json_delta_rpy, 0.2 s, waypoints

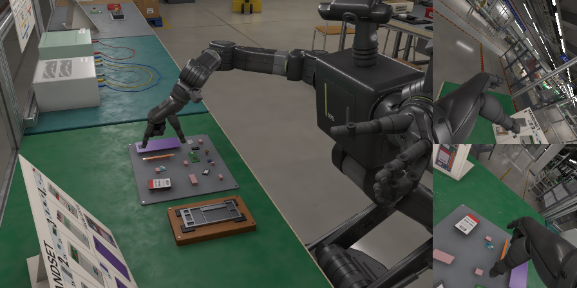R 590 -154 90, 0 0 -100, 100 -4 0, 71, tips 15 -12 123, 15 105 124, 6 44 74, -10 40 66, -21 39 60. L 417 495 380, 99 -6 -15, -4 -99 11, 96, tips 15 12 123, 21 -106 124, 4 -106 125, -13 -107 122, -28 -104 102. Base. Camera 752 903 665, -26 -84 -48, -96 30 0

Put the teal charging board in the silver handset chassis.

{"right": {"position": {"x": 0.8, "y": -0.3, "z": -6.8}, "grip": 0.57, "thumb": {"thumb_x": 0.0, "thumb_y": 10.4, "thumb_z": 1.6}, "index": {"index_x": 0.0, "index_y": -16.3, "index_z": -0.3}, "middle": {"middle_x": -0.3, "middle_y": -0.5, "middle_z": 0.0}, "ring": {"ring_x": 0.0, "ring_y": 0.2, "ring_z": -0.1}, "little": {"little_x": 0.2, "little_y": 0.0, "little_z": 0.0}}, "left": {"position": {"x": 0.1, "y": 0.0, "z": 0.0}, "rotation": {"roll": 0.1, "pitch": 0.0, "yaw": 0.0}}, "base": {"forward": 0.1, "left": -0.2, "turn_left": 0.0}}
